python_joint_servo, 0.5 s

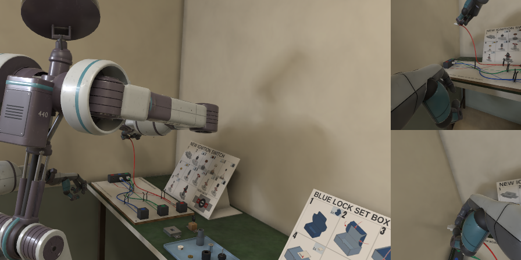R joints 92 22 -97 105 17 -67 148, 744 173 1065, 38 66 -65, 88 -48 2, 1, tips 24 42 134, 27 71 136, 9 56 78. L joints -15 33 1 123 41 -31 22, 467 248 810, 27 -50 -82, -96 -10 -26, 10, tips 24 -37 134, 26 -79 136, 9 -54 93. Torso joints 540. Base. Camera -975 -980 1481, 90 41 -17, 42 -91 6
right.servo_j([1.610, 0.389, -1.690, 1.834, 0.299, -1.178, 2.577])
right.gripper.move(0.001)
right.move_thumb(0.024, 0.042, 0.134)
right.move_index(0.027, 0.071, 0.136)
right.move_middle(0.009, 0.056, 0.078)
left.servo_j([-0.266, 0.573, 0.022, 2.140, 0.717, -0.541, 0.385])
left.gripper.move(0.010)
left.move_thumb(0.024, -0.037, 0.134)
left.move_index(0.026, -0.079, 0.136)
left.move_middle(0.009, -0.054, 0.093)
torso.move(0.540)
base.move(0.000, 0.000, 0.000)

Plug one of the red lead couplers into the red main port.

right.servo_j([1.602, 0.366, -1.705, 1.853, 0.271, -1.181, 2.583])
right.gripper.move(0.000)
right.move_thumb(0.025, 0.050, 0.130)
right.move_index(0.029, 0.063, 0.131)
left.move_thumb(0.023, -0.037, 0.133)
left.move_index(0.026, -0.079, 0.135)
